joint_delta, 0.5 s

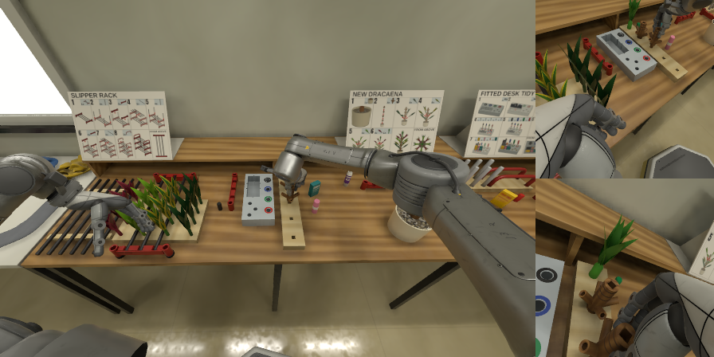R joints 79 16 -83 62 -133 71 -91, 713 50 114, 0 0 -100, 96 -29 0, 19, tips 15 30 134, 26 68 135, 7 64 135, -11 43 65. L joints -20 60 34 131 102 -96 34, 319 429 254, -49 -50 -72, -87 18 46, 104, tips 9 10 133, 25 -112 135, 7 -113 135, -11 -113 131. Torso joints 750. Base. Camera 136 22 714, 71 16 -69, 22 -98 0

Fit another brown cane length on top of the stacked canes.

R534557511567536532492485t501511497i499494498m500496498r500502496 L500500500501500500501500
